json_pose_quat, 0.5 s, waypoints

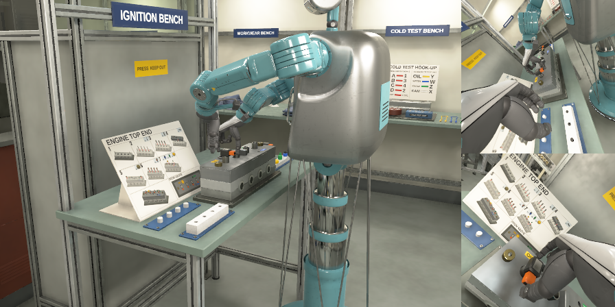R 366 125 185, 1 -2 -100, 100 0 1, 43, tips 15 7 125, 15 87 126, 6 43 68. L 270 397 265, 0 0 -100, -50 87 0, 32, tips 16 -23 124, 24 -70 125, 6 -70 125. Base. Camera -383 1492 572, 46 -85 -25, -88 -47 0
{"right": {"position": [0.366, 0.125, 0.185], "rotation": [0.007, 0.707, 0.708, -0.003], "gripper": 0.043, "thumb": [0.015, 0.007, 0.125], "index": [0.015, 0.087, 0.126], "middle": [0.006, 0.043, 0.068]}, "left": {"position": [0.270, 0.397, 0.265], "rotation": [0.002, 0.258, -0.966, 0.002], "gripper": 0.032, "thumb": [0.016, -0.023, 0.124], "index": [0.024, -0.070, 0.125], "middle": [0.006, -0.070, 0.125]}, "base": [0.000, 0.000, 0.000]}

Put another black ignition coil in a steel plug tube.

{"right": {"position": [0.369, 0.111, 0.215], "middle": [0.006, 0.043, 0.073]}, "left": {"thumb": [0.016, -0.024, 0.124], "middle": [0.006, -0.071, 0.125]}}
